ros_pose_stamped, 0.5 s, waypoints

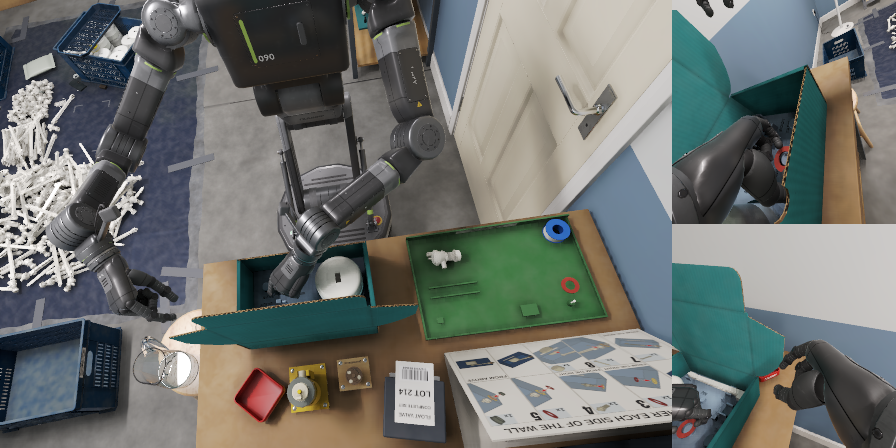R 569 -284 1060, 15 59 -79, 98 3 20, 5, tips 15 38 124, 21 80 126, 5 36 72, -9 33 67, -20 34 62. L 506 -75 873, 0 -3 -100, -58 81 -2, 20, tips 17 -22 107, 17 -69 108, 6 -45 65, -10 -42 58, -22 -41 52. Base. Camera 790 110 1776, -43 -6 -90, 10 99 -11
right_pose: {position: {x: 0.5694, y: -0.2837, z: 1.0601}, orientation: {x: -0.637, y: -0.701, z: -0.283, w: 0.151}}
right_gripper: {position: 0.0047}
right_thumb: {thumb_x: 0.0152, thumb_y: 0.0380, thumb_z: 0.1244}
right_index: {index_x: 0.0214, index_y: 0.0797, index_z: 0.1257}
right_middle: {middle_x: 0.0053, middle_y: 0.0356, middle_z: 0.0722}
right_ring: {ring_x: -0.0093, ring_y: 0.0328, ring_z: 0.0670}
right_little: {little_x: -0.0196, little_y: 0.0335, little_z: 0.0625}
left_pose: {position: {x: 0.5055, y: -0.0751, z: 0.8730}, orientation: {x: 0.304, y: -0.952, z: 0.015, w: 0.006}}
left_gripper: {position: 0.0197}
left_thumb: {thumb_x: 0.0167, thumb_y: -0.0225, thumb_z: 0.1069}
left_index: {index_x: 0.0169, index_y: -0.0695, index_z: 0.1078}
left_middle: {middle_x: 0.0060, middle_y: -0.0448, middle_z: 0.0649}
left_ring: {ring_x: -0.0097, ring_y: -0.0418, ring_z: 0.0578}
left_little: {little_x: -0.0220, little_y: -0.0410, little_z: 0.0525}
base: {forward: 0.0000, left: 0.0000, turn_left: 0.000}

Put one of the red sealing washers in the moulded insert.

right_pose: {position: {x: 0.5694, y: -0.2837, z: 1.0602}, orientation: {x: -0.638, y: -0.700, z: -0.282, w: 0.150}}
right_thumb: {thumb_x: 0.0152, thumb_y: 0.0382, thumb_z: 0.1243}
right_index: {index_x: 0.0221, index_y: 0.0787, index_z: 0.1264}
right_middle: {middle_x: 0.0053, middle_y: 0.0353, middle_z: 0.0725}
right_ring: {ring_x: -0.0088, ring_y: 0.0323, ring_z: 0.0679}
right_little: {little_x: -0.0182, little_y: 0.0335, little_z: 0.0627}
left_pose: {position: {x: 0.5064, y: -0.0748, z: 0.8610}, orientation: {x: 0.304, y: -0.952, z: 0.018, w: 0.006}}
left_gripper: {position: 0.0043}
left_thumb: {thumb_x: 0.0165, thumb_y: -0.0250, thumb_z: 0.1059}
left_index: {index_x: 0.0174, index_y: -0.0643, index_z: 0.1059}
left_middle: {middle_x: 0.0060, middle_y: -0.0443, middle_z: 0.0653}
left_ring: {ring_x: -0.0098, ring_y: -0.0419, ring_z: 0.0583}
left_little: {little_x: -0.0215, little_y: -0.0411, little_z: 0.0534}
base: {forward: 0.0000, left: 0.0001, turn_left: 0.000}
